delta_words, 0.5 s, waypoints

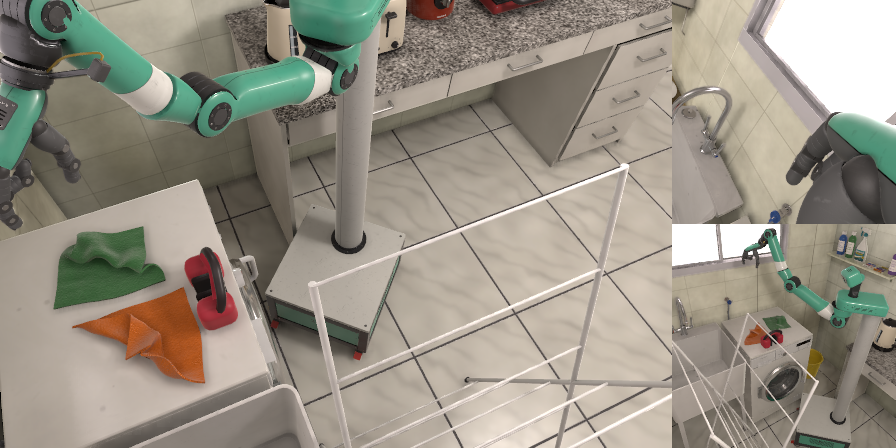R -436 632 477, -4 100 -7, -51 -8 -86, 59, tips 22 3 153, 22 111 155, 8 54 93. Camera 2288, 0 83 56, 100 0 0

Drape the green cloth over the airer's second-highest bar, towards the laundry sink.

R left 90 down 145 away 40 tipnear 13 cw 25 tipright 1 close 3t500502500i500499500m500500501
